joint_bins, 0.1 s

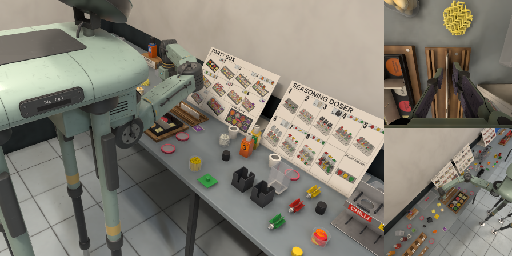R joints -6 99 -97 66 -79 87 -19, 729 400 45, 0 0 -100, 100 0 0, 20. Torso joints 614. Base. Camera -188 -750 819, 58 60 -55, 75 -66 7

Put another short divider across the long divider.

128 128 128 128 128 128 128 0 128 128 128 128
